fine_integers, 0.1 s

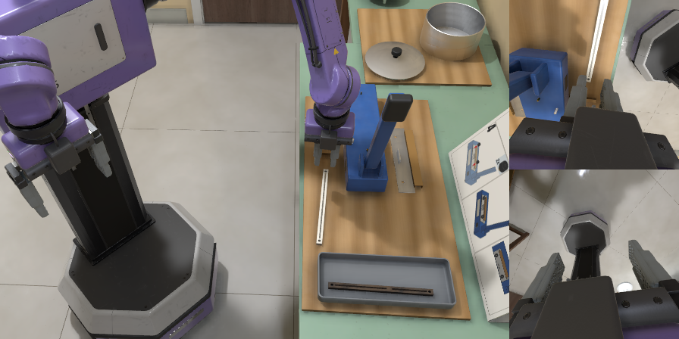R 395 -153 372, 0 0 -100, 0 -100 0, 94. L 476 326 109, 0 0 -100, -77 -64 0, 23. Base. Camera 916 -249 957, -48 41 -78, 67 74 -3
39520,-15315,37153,-31414,4,-7,9400,47622,32616,10877,28423,-13373,-6,2280,0,0,0

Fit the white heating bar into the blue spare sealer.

39536,-15331,37140,-31411,8,-10,9400,47996,32568,8221,28364,-13498,6,2169,0,-1,4
